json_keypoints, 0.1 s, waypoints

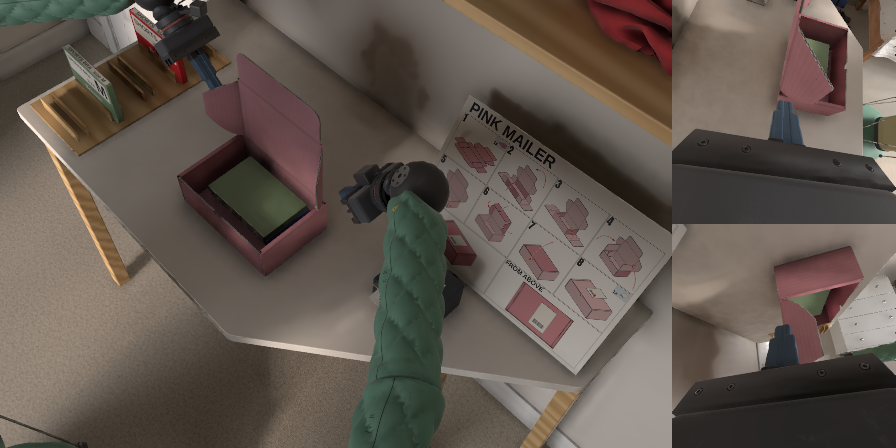R 850 -139 172, -5 70 -71, -100 -7 1, 0. L 826 227 173, 5 -71 -70, -100 -7 0, 0. Base. Camera 347 -704 1185, 36 43 -82, 76 -65 0
{"right": {"points": [856.8, -223.8, 257.4, 860.4, -138.5, 172.4, 840.4, -139.9, 172.5]}, "left": {"points": [820.9, 312.0, 257.3, 816.5, 226.3, 172.8, 836.4, 227.7, 172.7]}, "base": [0.0, 0.0, 0.000]}

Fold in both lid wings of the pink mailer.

{"right": {"points": [860.5, -221.5, 260.2, 865.1, -136.1, 175.4, 844.9, -137.5, 175.3]}, "left": {"points": [825.1, 308.5, 261.3, 821.0, 224.2, 175.4, 841.2, 225.6, 175.5]}, "base": [-0.1, 0.0, 0.000]}
